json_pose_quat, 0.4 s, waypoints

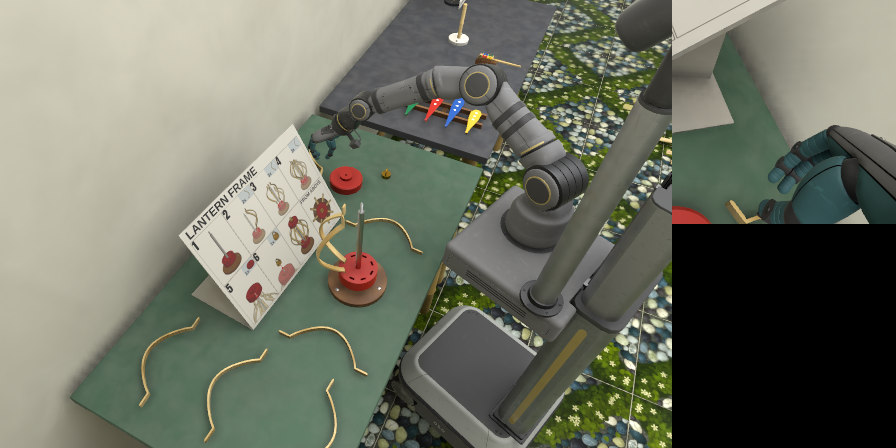R 642 149 89, 7 -4 -100, 78 62 3, 15, tips 13 25 104, 20 53 105, 5 53 105. Base. Camera -162 863 1066, 46 -44 -77, -69 -72 0
{"arm": {"position": [0.642, 0.149, 0.089], "rotation": [0.040, 0.435, 0.900, -0.001], "gripper": 0.015, "thumb": [0.013, 0.025, 0.104], "index": [0.020, 0.053, 0.105], "middle": [0.005, 0.053, 0.105]}, "base": [0.000, 0.000, 0.000]}

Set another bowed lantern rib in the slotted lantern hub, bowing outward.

{"arm": {"position": [0.654, 0.145, 0.032], "rotation": [0.039, 0.480, 0.876, -0.023], "index": [0.019, 0.054, 0.105], "middle": [0.006, 0.053, 0.105]}}
